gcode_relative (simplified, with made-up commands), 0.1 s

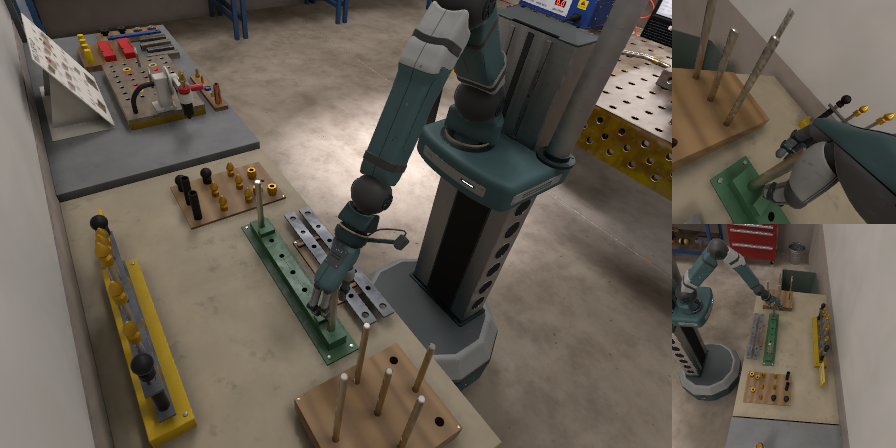R 571 173 128, -1 3 -100, 97 25 0, 38, tips 15 20 125, 24 73 125, 6 74 125. Base. Camera 881 586 837, -43 -59 -69, -83 55 5

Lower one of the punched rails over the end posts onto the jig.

G91 G1 X0.0 Y0.0 Z0.0 A0.0 B0.0 C0.0 S39.1
